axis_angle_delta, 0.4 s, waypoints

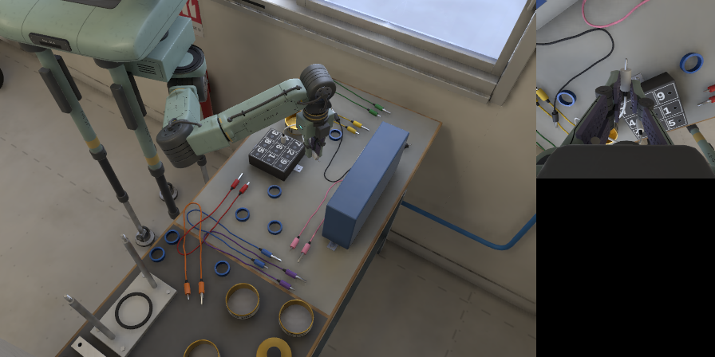R 663 -136 1002, 1 0 -100, -67 -74 0, 12. Base. Camera 808 -895 1963, -20 54 -82, 95 31 -3

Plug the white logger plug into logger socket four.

position: 3.0 0.2 1.5; rotation: -0.04 -0.02 1.00 17.4; gripper: 0.0
base: 0.0 0.0 0.0
